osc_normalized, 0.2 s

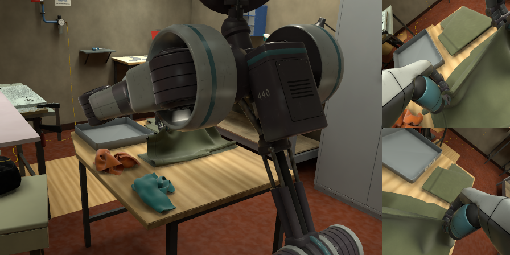R 840 -406 885, -35 0 -94, 94 0 -35, 0, tips 21 54 151, 28 71 155, 6 67 153. L 779 -178 843, -35 0 -94, -94 0 35, 0, tips 22 -53 150, 30 -70 154, 6 -67 152. Base. Camera -604 647 1372, 78 -54 -31, -56 -83 3

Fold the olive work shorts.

[-0.123, 0.011, 0.109, 0.004, -0.044, 0.000, 1.00, 0.000, 0.000, 0.000, 0.000, 0.000, 0.000, 0.000, 0.000, 0.000, -0.092, 0.005, 0.063, 0.002, -0.059, 0.004, 1.00, 0.000, 0.000, 0.000, 0.000, 0.000, 0.000, 0.000, 0.000, 0.000, 0.000, 0.000, 0.000]
